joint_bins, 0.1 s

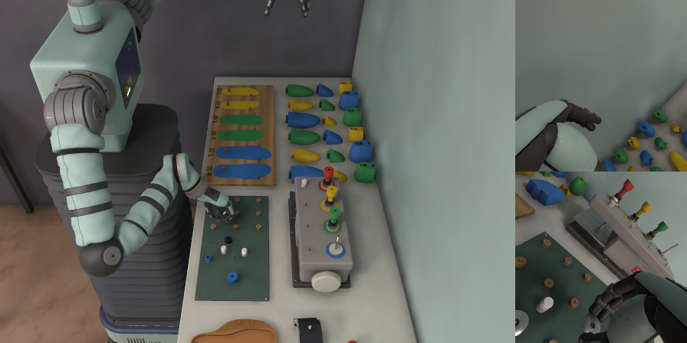R joints 9 47 -53 134 30 -106 109, 296 -188 912, 0 -1 -100, 99 -17 0, 21, tips 12 19 104, 20 53 105, 5 54 105. L joints 112 66 -75 106 118 -100 97, 470 144 1347, 0 0 -100, -100 0 0, 81, tips 13 10 103, 18 -89 104, 3 -90 105. Torso joints 380. Base. Camera 411 -997 1873, -1 72 -70, 100 1 0

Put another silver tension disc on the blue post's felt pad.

136 133 138 125 142 130 122 15 128 125 128 128 128 128 128 128 128 128 128 128 128 128 128 128 255 128 128 128 128 128 128 128 128 128 128 128 128 128
